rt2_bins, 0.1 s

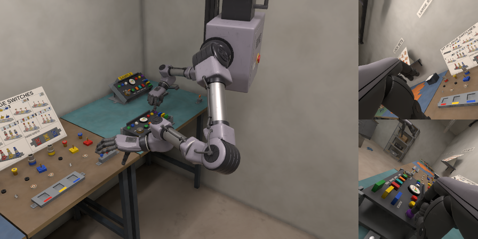R 506 -318 71, 8 35 -93, 23 90 36, 0, tips 21 44 81, 21 56 127, 5 43 75, -11 40 66, -27 37 60. L 379 372 227, 60 22 -77, -72 -26 -64, 96, tips 15 12 123, 26 -105 124, 5 -106 125, -16 -106 122, -40 -102 103. Base. Camera -229 1262 981, 30 -82 -49, -94 -35 1

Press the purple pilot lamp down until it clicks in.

0 129 129 138 128 128 128 255 128 128 128 128 127 127 128 128 128 128 128 128 128 128 128 128 128 128 128 128 128 0 128 128 128 128 128 128 128 128 128 128 128 128 128 128 128 128 128 128
